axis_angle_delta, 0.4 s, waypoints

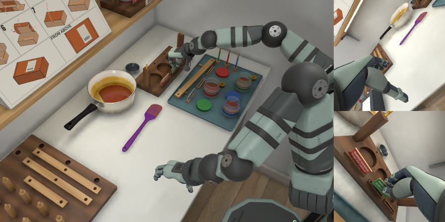R 713 -214 72, 8 -21 -97, 100 1 8, 0, tips 12 31 104, 20 43 106, 5 43 106, -8 35 49. L 401 327 171, 1 1 -100, -100 1 -1, 81, tips 13 10 103, 18 -89 104, 3 -90 105, -11 -90 102. Base. Camera 222 718 971, 32 -57 -76, -85 -52 3

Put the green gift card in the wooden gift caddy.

right position: 0.2 -0.1 -0.3; rotation: 0.19 -0.98 -0.06 0.3; thumb: 0.0 0.7 -0.2; index: -0.1 -0.4 -0.1; middle: 0.0 -0.3 -0.2; ring: 0.0 0.0 0.0
left position: 0.0 0.0 0.0
